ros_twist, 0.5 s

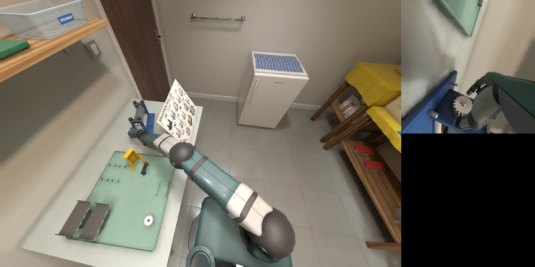R 491 741 77, 83 34 -43, -36 93 4, 37, tips 15 11 125, 15 83 126, 7 43 72. Base. Camera 12 189 803, 59 13 -80, 21 -98 0

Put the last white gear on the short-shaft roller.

twist: {linear: {x: 0.003, y: -0.003, z: 0.001}, angular: {x: 0.00, y: 0.00, z: 0.00}}
gripper: {position: 0.037}
thumb: {thumb_x: 0.000, thumb_y: 0.000, thumb_z: 0.000}
index: {index_x: 0.000, index_y: 0.000, index_z: 0.000}
middle: {middle_x: 0.000, middle_y: 0.000, middle_z: 0.000}
cmd_vel: {linear: {x: 0.000, y: 0.000}, angular: {z: 0.000}}
